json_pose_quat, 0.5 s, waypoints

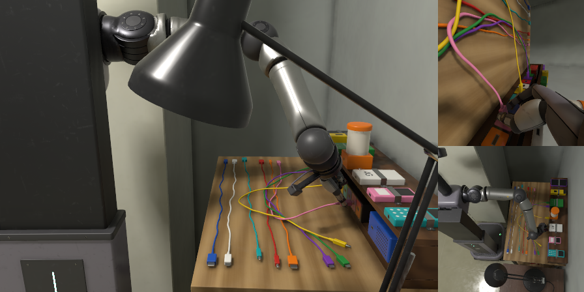R -50 -625 45, -5 -59 -81, 100 -3 -4, 4, tips 17 28 104, 14 50 105, 6 38 53, -8 36 47. Base. Camera -808 -350 392, 96 1 -28, 0 -100 -1
{"arm": {"position": [-0.050, -0.625, 0.045], "rotation": [0.202, 0.676, 0.668, -0.235], "gripper": 0.004, "thumb": [0.017, 0.028, 0.104], "index": [0.014, 0.050, 0.105], "middle": [0.006, 0.038, 0.053], "ring": [-0.008, 0.036, 0.047]}, "base": [0.000, 0.000, 0.000]}

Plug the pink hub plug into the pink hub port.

{"arm": {"position": [-0.050, -0.627, 0.047], "rotation": [0.215, 0.679, 0.664, -0.228], "gripper": 0.000, "thumb": [0.015, 0.062, 0.085], "index": [0.021, 0.016, 0.084]}}
